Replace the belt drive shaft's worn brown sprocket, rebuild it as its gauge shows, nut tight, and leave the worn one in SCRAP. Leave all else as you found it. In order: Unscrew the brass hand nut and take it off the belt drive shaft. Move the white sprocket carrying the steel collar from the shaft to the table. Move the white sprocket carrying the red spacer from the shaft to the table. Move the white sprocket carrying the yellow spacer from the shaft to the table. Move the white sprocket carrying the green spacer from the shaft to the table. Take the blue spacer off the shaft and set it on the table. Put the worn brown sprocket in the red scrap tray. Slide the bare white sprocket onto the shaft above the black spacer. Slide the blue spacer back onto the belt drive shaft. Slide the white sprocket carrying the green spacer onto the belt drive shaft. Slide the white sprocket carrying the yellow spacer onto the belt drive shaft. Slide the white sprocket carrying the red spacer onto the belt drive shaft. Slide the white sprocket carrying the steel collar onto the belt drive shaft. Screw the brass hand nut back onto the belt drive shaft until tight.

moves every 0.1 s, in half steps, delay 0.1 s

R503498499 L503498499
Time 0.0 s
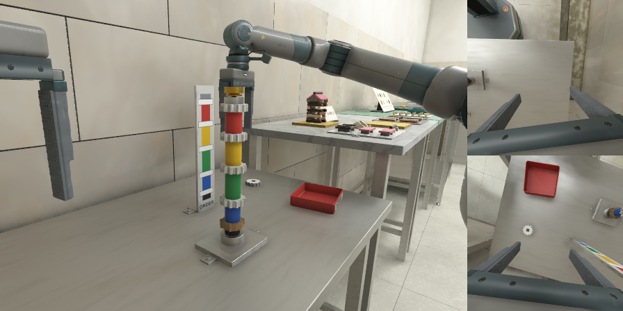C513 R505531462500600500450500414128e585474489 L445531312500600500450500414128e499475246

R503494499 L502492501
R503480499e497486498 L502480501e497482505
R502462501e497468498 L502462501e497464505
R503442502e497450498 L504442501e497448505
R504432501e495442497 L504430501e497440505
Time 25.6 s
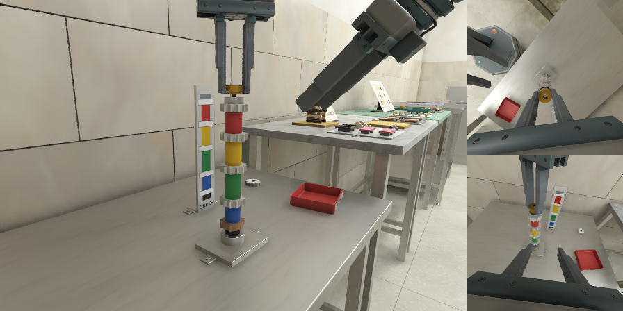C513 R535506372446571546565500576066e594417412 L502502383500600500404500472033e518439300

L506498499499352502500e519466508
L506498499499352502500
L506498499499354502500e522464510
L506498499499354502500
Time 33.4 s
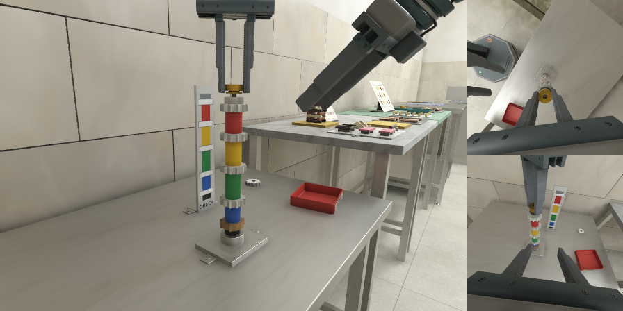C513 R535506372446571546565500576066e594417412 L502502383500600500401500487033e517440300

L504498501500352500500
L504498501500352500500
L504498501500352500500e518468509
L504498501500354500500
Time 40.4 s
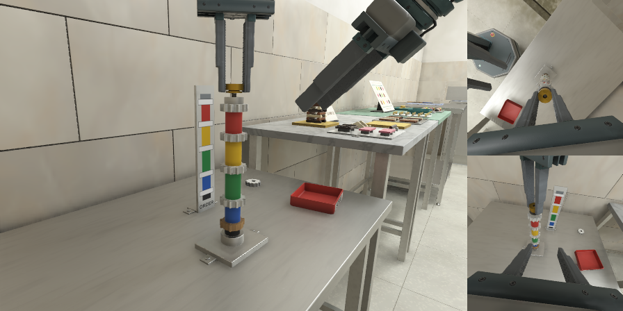C513 R535506372446571546565500576066e594417412 L502501383500600500403500477033e517440300

L506494499499352502500
L506492499499352502500e522462507
L506492499499352502500e522462507
L506492499499352502500e524462511
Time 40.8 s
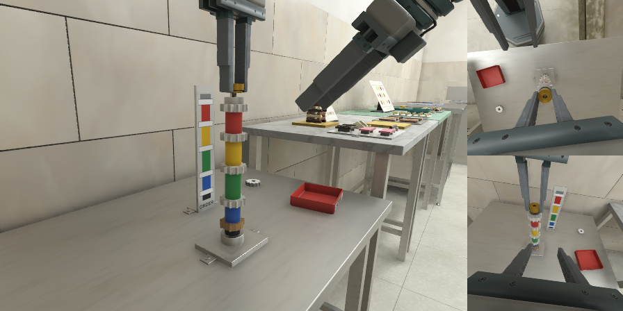C513 R535506372446571546565500576066e594417412 L502501383500600500456500410033e521434300

L506492502499352502500e524464511
L506492502499352502500e524464514
L506492502499352502500e526462515
L506492502500372500500e523466516
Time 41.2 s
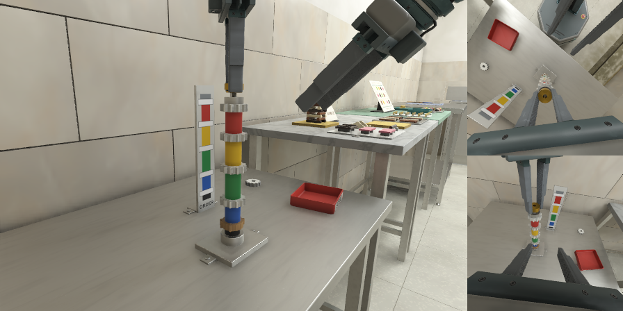C513 R535506372446571546565500576066e594417412 L502501383500600500523500403033e523429301

L506492502500412500500e517478514
hold
hold
L504496501500494500500
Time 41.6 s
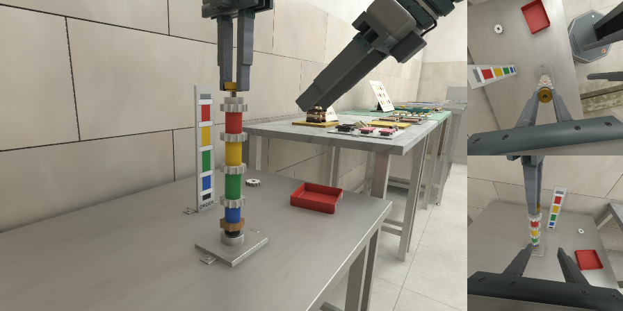C513 R535506372446571546565500576066e594417412 L502501383500600500571500430033e527424302

hold
hold
hold
L504478501
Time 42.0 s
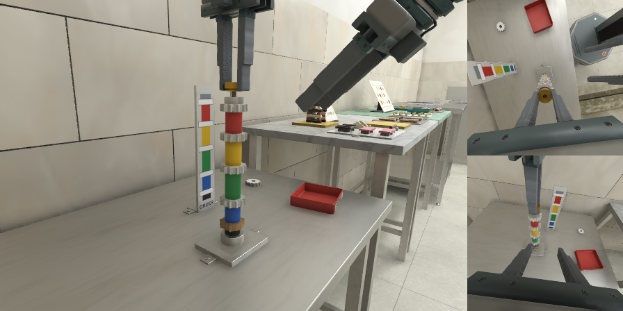C513 R535506372446571546565500576066e594417412 L502501383500600500573500432033e527424302

L503460499
L495446489
R502498501 L482448473
R488496499 L461464450
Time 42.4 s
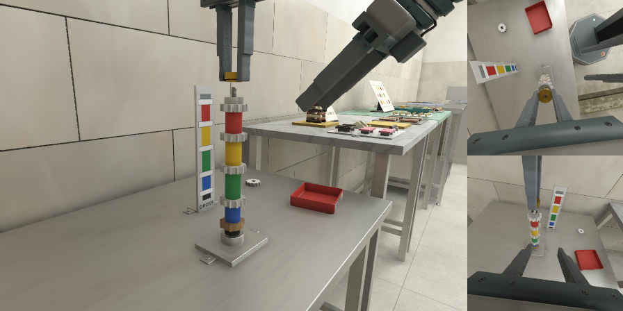C513 R535506372446571546565500576066e594417412 L502495383500600500573500432033e528423302

R467494499 L442480428e487510451
R437492501500502500500 L428494409e483516438
R412490506 L421500399e481520435
R392492517 L418502395e479524433
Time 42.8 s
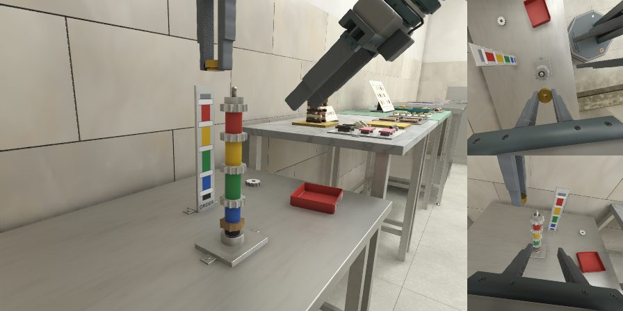C513 R529506372446571546565500576066e593418411 L493492372500600500573500432033e526423294

R384494530500500500500 L417502394e482526437
R386502549 L419504398e483528443
R395506560 L425504404e486528450
R414508560 L436502419e488524461
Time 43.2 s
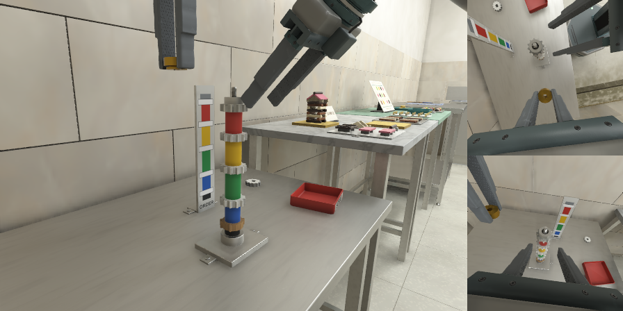C513 R509506378447571546566500575066e588425413 L478493354500600500573500432033e523428281

R437508552 L451500436
R462504535 L472498460
hold
hold
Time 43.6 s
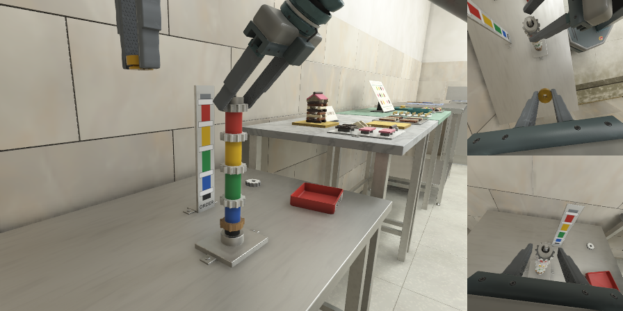C513 R501507384447571546566500576066e586428416 L472494346500600500573500432033e522430277

R501498503502500501460
R502498501502500501460
R503498499500500500460
R503498499500500500490
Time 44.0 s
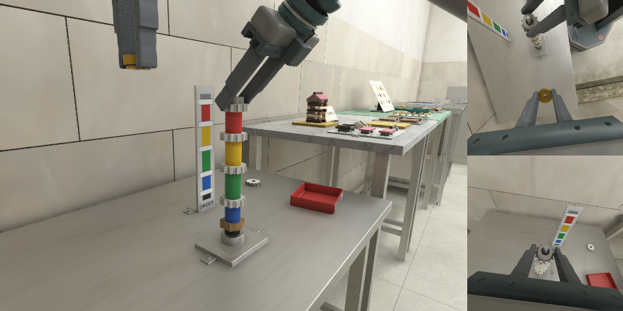C513 R501507385447571546565500576048e586429416 L471494345500600500573500432033e522430277

R504498501500500500490
R503498502500500500490
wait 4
R503474499
R503446499
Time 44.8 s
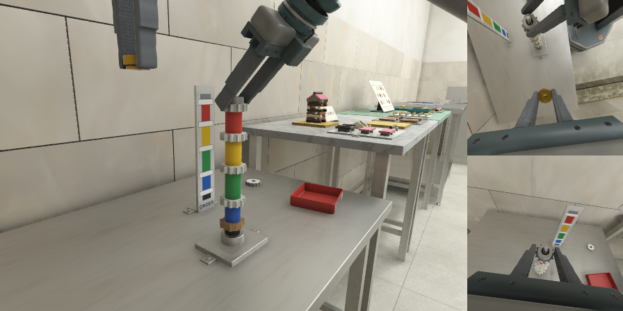C513 R501507385447571546565500576048e586429416 L471494345500600500573500432033e522430277

R506410502
R512392508
R529398522
R549422538
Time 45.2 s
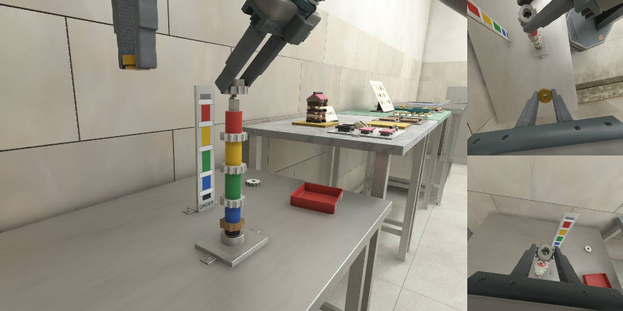C513 R501497385447571546565500576048e589424416 L471494345500600500573500432033e522430277

R573460563
R587498582e560474586
R585538593
R568572593
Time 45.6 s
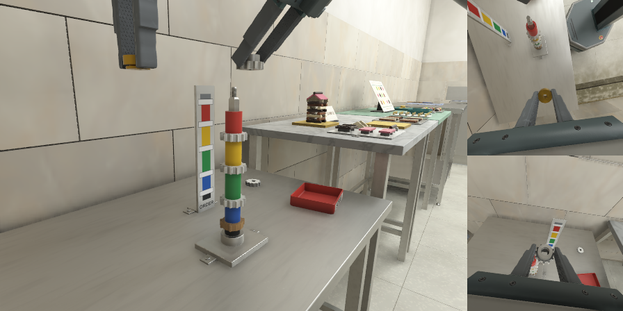C513 R510488393446571546565500576048e598418425 L471494345500600500573500432033e522430277

R538602583
R513622574
R496632564e469574547
R489636560e464580539
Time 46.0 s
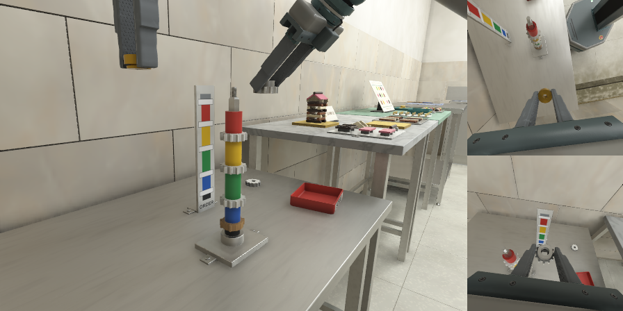C513 R517502406447571546565500576048e601422438 L471494346500600500573500432033e522430277

R487636559e464584536
R486636558e464590536
R486636558e465596534
R484638557e468598534
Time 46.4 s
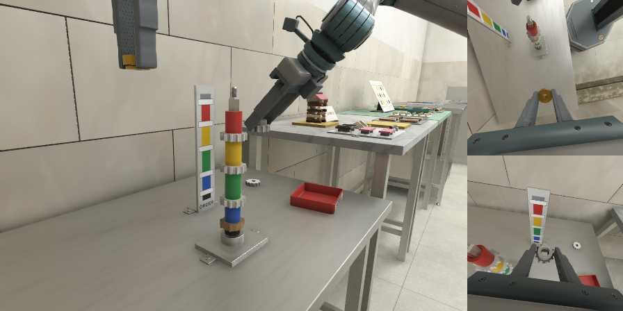C513 R515523415447571547566499576048e596434444 L471494345500600500573500432033e522430277

R484638557e470602531
R485638555e472604527
R488640547e473608523
R491640539
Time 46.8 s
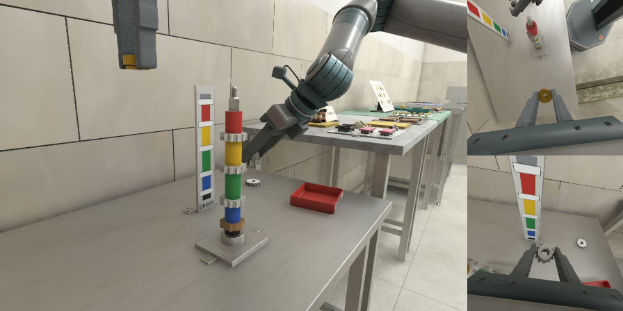C513 R511547425447571547566499575048e590453449 L471494346500600500573500432033e522430277

R494636527e481632526
R498626518e486628522
R502604508
R502576504
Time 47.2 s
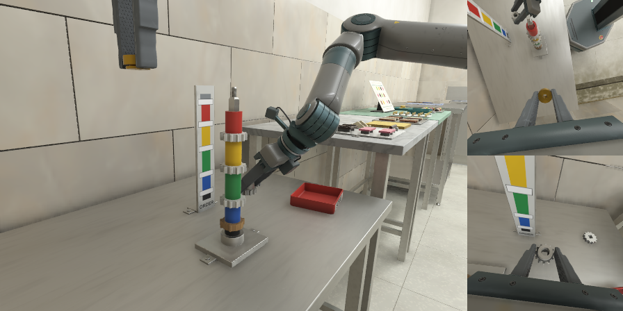C513 R510566429447571546566499575048e588467452 L471494345500600500573500432033e522430277

R503544499
hold
R503506499
hold
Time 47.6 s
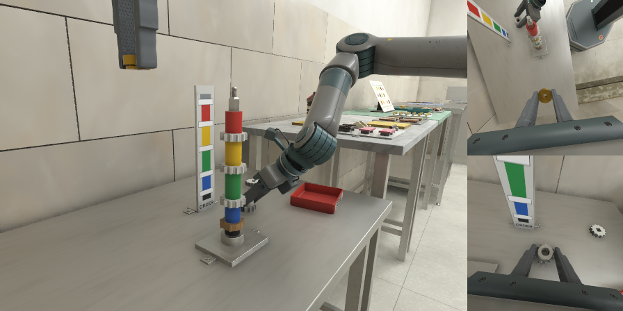C513 R510576430447571546565500576048e587477453 L471494345500600500573500432033e522430277

hold
R502500501500500500518
hold
hold
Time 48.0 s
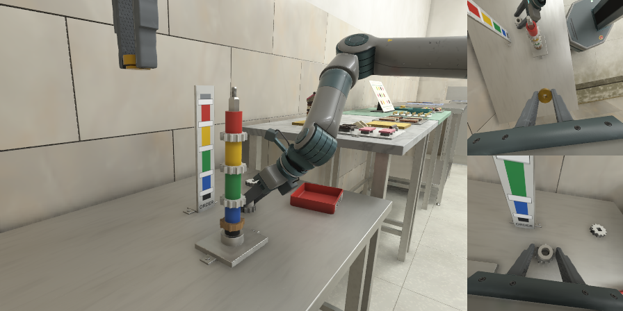C513 R510576430447571546565500576066e587477453 L471494345500600500573500432033e522430277

hold
R506494499
R517478489
R529458478
R545432458e503448495
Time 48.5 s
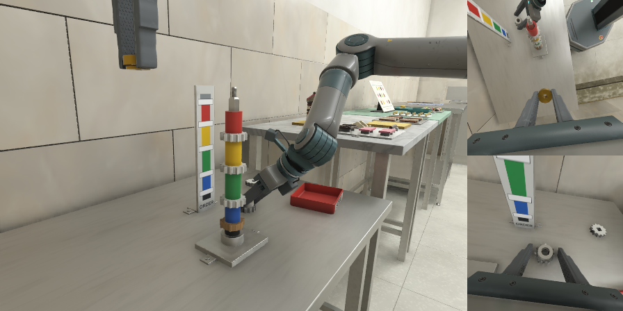C513 R510576429447571546565499576066e587477453 L471494346500600500573500432033e522430277

R554412440e500434486
R554398423e494426472 L503496499
R547394411e489428462
R535394401e482430445
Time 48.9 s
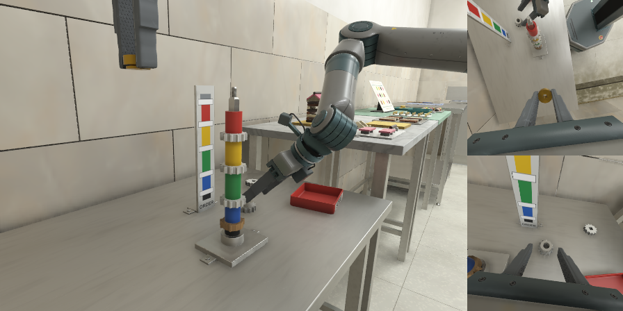C513 R517564421446571546565500576066e587468451 L471494346500600500573500432033e522430277

R523396393e478432432
R514396389e476434424
R505396388e478434421
R499396389
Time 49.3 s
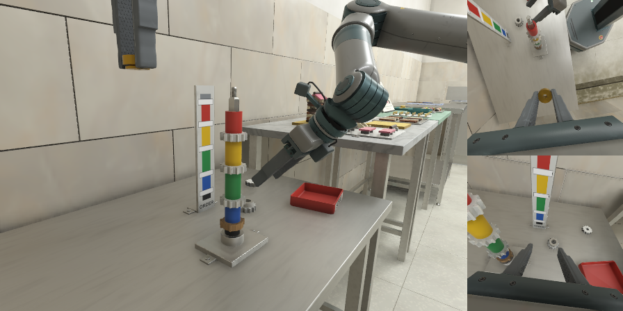C513 R521548406447571546565500576066e584457442 L471494345500600500573500432033e522430277

R492396389
R485396389
R477398393
R467412413
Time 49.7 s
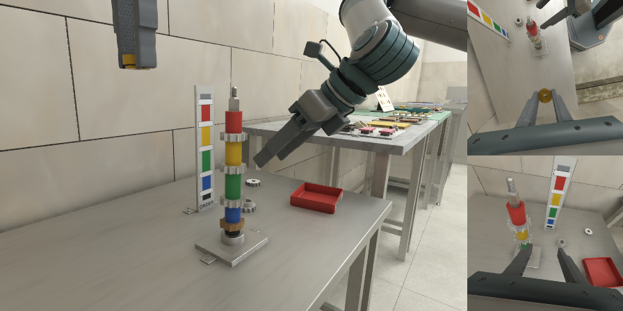C513 R520532388447571547565499576066e581447429 L471494345500600500573500432033e522430277

R452428442
R435454486e496492473
R420476523e497506498
R421494546
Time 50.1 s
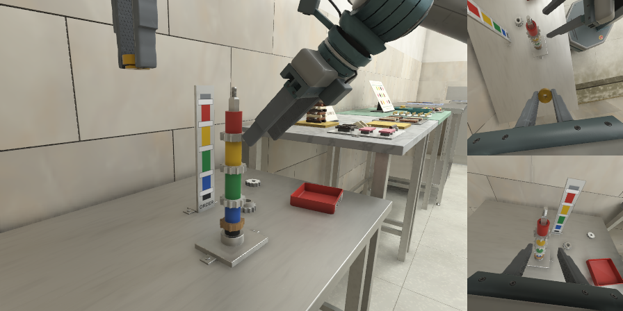C513 R513521377447571547566499575066e580442419 L471494345500600500573500432033e522430277

R433502549
R458502537
R479500520
hold
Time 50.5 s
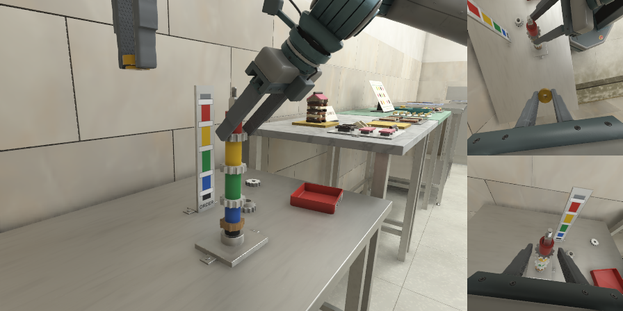C513 R502520384447571547566499575066e579444421 L471494346500600500573500432033e522430277

R502498501499500502460
R502498501499500502460
R503498499499500502460
R502498501500500500490
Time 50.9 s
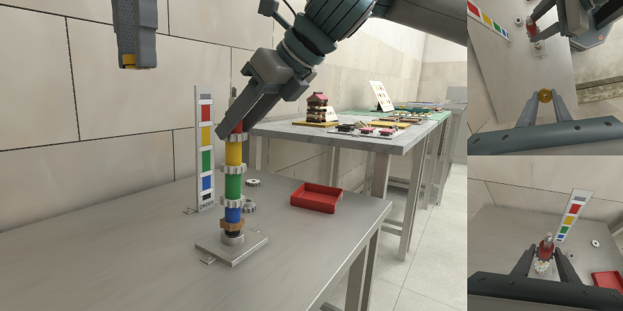C513 R501520385447571546566500576048e579445422 L471494345500600500573500432033e522430277

R503498499500500500490
R503498499500500500490
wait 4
R503474502
R503446502
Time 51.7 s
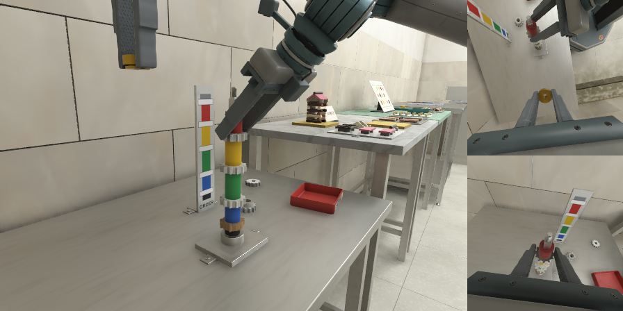C513 R501520385447571546566500576048e579445422 L471494345500600500573500432033e522430277

R503406502
R504378501
R504360501
R507358504e537432496
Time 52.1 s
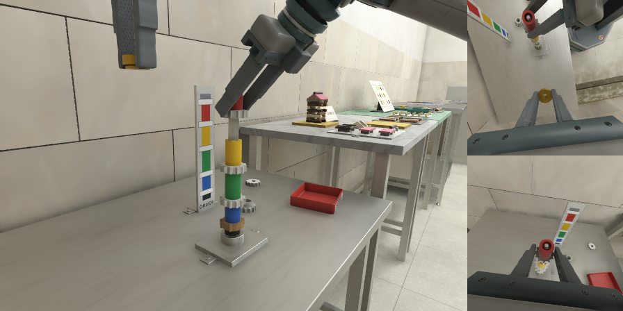C513 R501507385447571546565500576048e582439422 L471494345500600500573500432033e522430277

R522380517
R543408533
R570448557
R590484574
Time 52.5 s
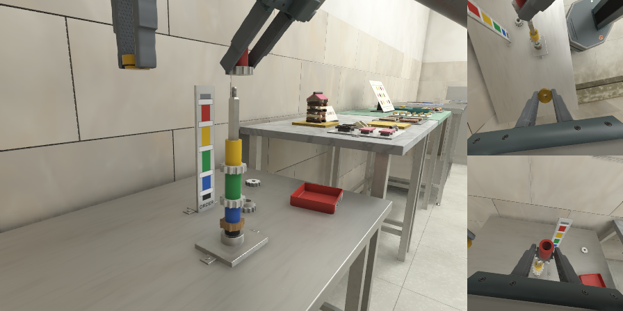C513 R504489387447571546565500576048e588429424 L471494345500600500573500432033e522430277

R598526584
R594560582
R579594572e523534578
R561618560e506550564
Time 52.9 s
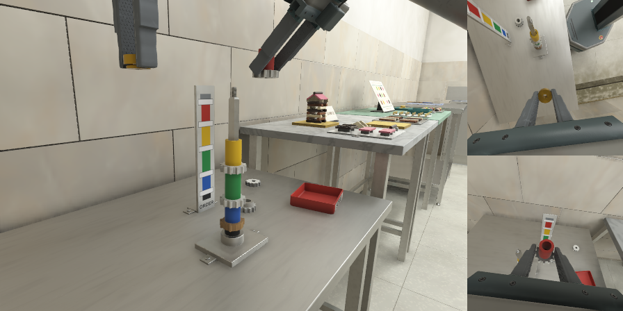C513 R518493400446570546565501576048e597427438 L471494346500600500573500432033e522430277

R547632548e491562549
R539640543e481574543
R534642539e477582538
R532642538e477588538
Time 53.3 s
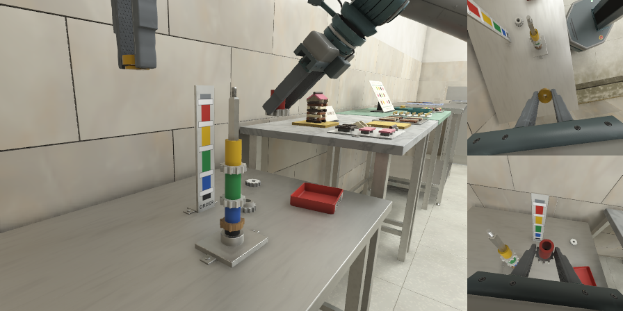C513 R525513407446571546565500576048e597435447 L471494345500600500573500432033e522430277

R532642538e478592536
R532642538e479596532
R533642537e482598531
R530644534e482604527
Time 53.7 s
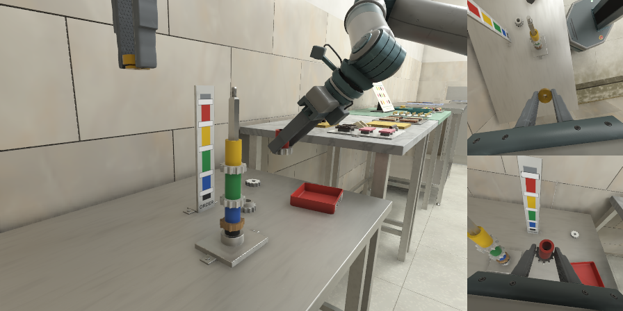C513 R529536413447571546566500575048e594448452 L471494345500600500573500432033e522430277

R528646531e481608518
R522646524e481612514
R517638518e481606507
R512628511e483604501
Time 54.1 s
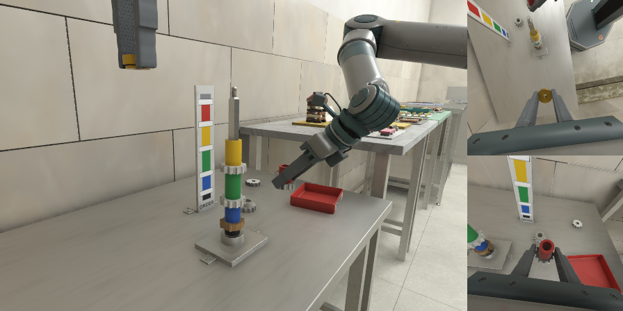C513 R533558418447571546566500575048e591464455 L471494345500600500573500432033e522430277

R508602506e486586496
R506576502e491564496
R504544501
hold
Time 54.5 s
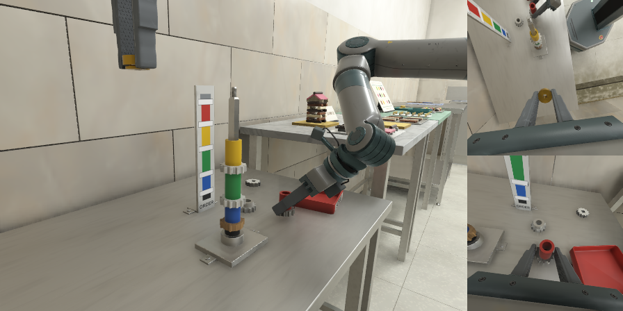C513 R534575419447571546566500575048e588478455 L471494345500600500573500432033e522430277

hold
R502502501
hold
hold
R502500501500500500518
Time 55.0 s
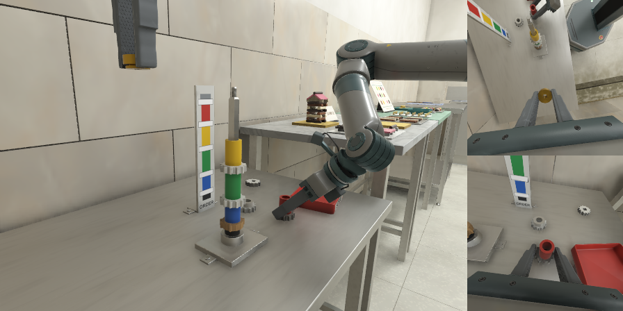C513 R534576419447571546565500576048e588480455 L471494345500600500573500432033e522430277

hold
hold
hold
R506494499
R514480490
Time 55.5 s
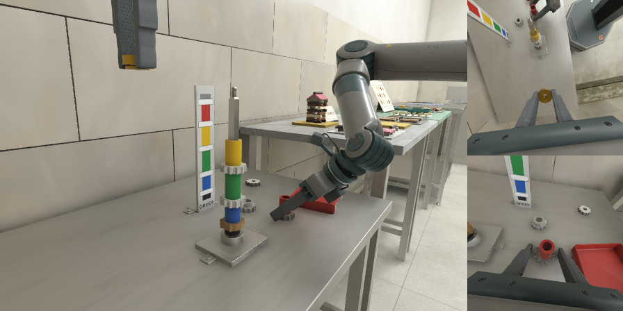C513 R534577419447571546565500576066e588480455 L471494345500600500573500432033e522430277

R526460479
R537434460e493462486
R540414440e483448467
R521402422e474440452
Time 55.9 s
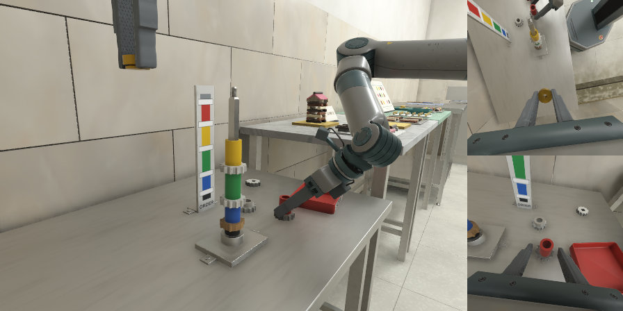C513 R536572416447571546565500576066e588478455 L471494346500600500573500432033e522430277

R495402410e467440437
R468408404e461448421
R448414401e462450417
R438418398e462458412
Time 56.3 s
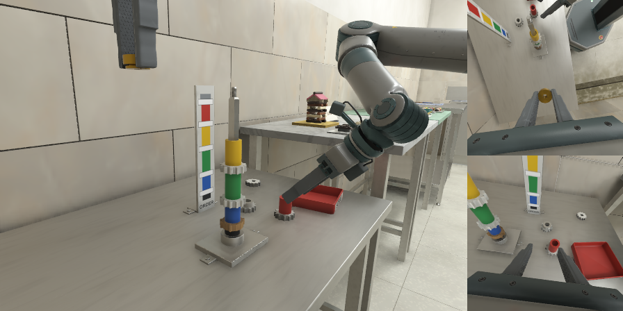C513 R537558404447571546565500576066e583469446 L471494345500600500573500432033e522430277

R433420398e466460410
R432420397e469462410
R428420402
R423428417
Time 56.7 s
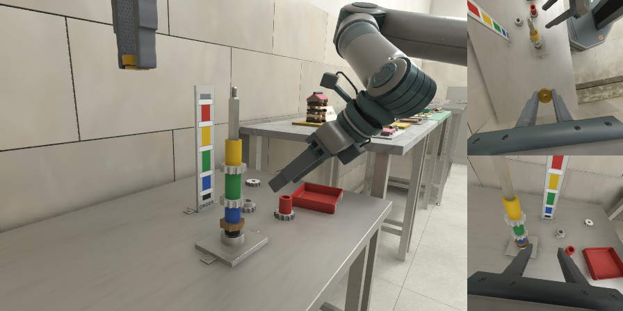C513 R527545388447571547566500575066e578462432 L471494345500600500573500432033e522430277

R415440443
R406462486
R403482522
R415496544
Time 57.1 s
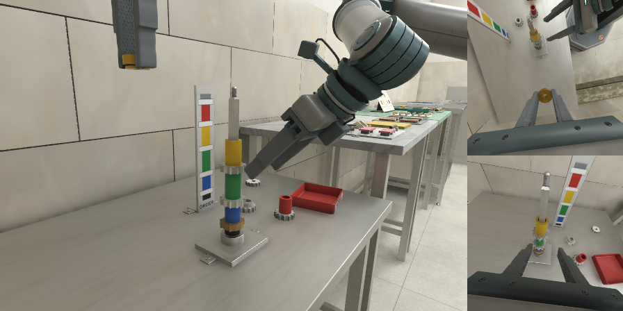C513 R514536378447571547566499575066e575458422 L471494345500600500573500432033e522430277

R433504547
R459504535
hold
hold
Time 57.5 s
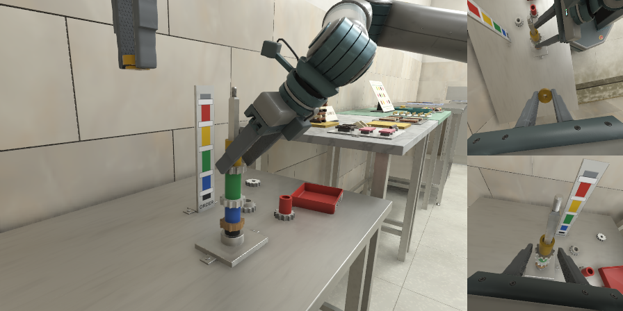C513 R502536384447571546566500575066e575460424 L471494346500600500573500432033e522430277

R501498503502500501460
R502498501500500500460
R502498501500500500460
R502498501500500500490
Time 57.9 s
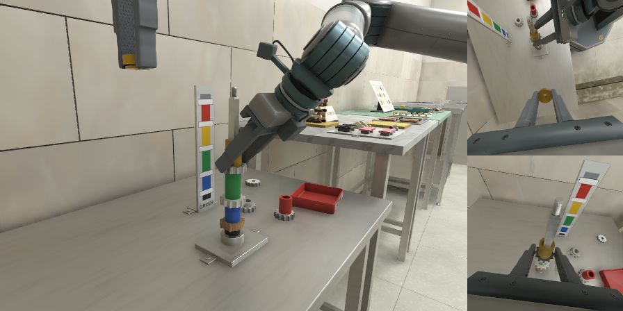C513 R501536385447571547566500575048e575461424 L471494345500600500573500432033e522430277

R502498501499500502490
R503498499499500502490
Re501496498
R504498501500500500500
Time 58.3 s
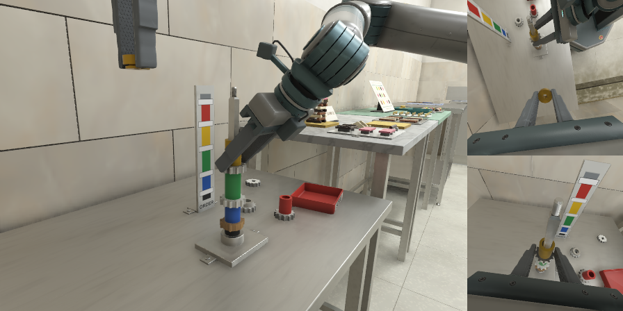C513 R501536385447571546566500575048e575461424 L471494345500600500573500432033e522430277

hold
hold
R502498501
hold
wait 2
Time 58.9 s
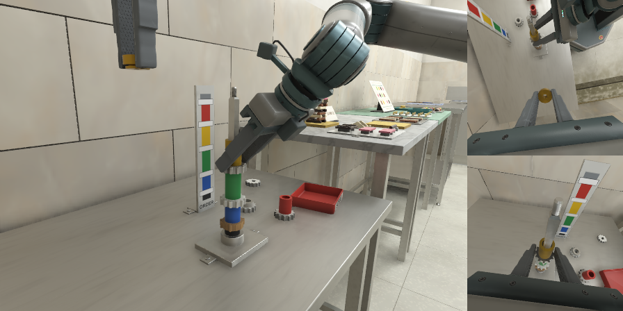C513 R501536385447571546566500575048e575460424 L471494345500600500573500432033e522430277

R503474499
R503444499
R502404501
R504376501
